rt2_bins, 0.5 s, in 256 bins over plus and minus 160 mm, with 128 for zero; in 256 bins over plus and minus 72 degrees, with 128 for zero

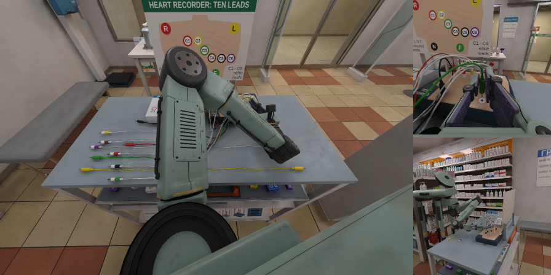R 617 -377 983, 99 -16 -3, -16 -99 2, 11. Base. Camera 228 -27 1343, 60 -23 -76, -36 -93 0

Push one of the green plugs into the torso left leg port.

0 129 127 126 128 128 128 255 128 128 128
